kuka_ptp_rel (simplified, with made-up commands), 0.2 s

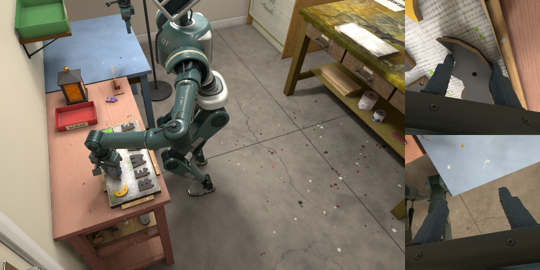R joints 19 127 -17 128 -58 74 -158, 285 -389 228, 0 0 -100, -1 -100 0, 70. L joints 70 76 -81 95 -92 83 -98, 408 442 42, -7 -5 -100, 90 -44 -4, 48. Torso joints 318. Base. Camera 190 1178 1027, -14 -65 -74, -98 20 1

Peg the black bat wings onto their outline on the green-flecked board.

R: PTP_REL {A1 -0.02, A2 0.02, A3 0.05, A4 0.05, A5 0.00, A6 -0.01, A7 0.06}
L: PTP_REL {A1 -0.09, A2 0.00, A3 -0.10, A4 0.21, A5 -0.29, A6 -0.12, A7 0.36}
L: GRIP(59.5)
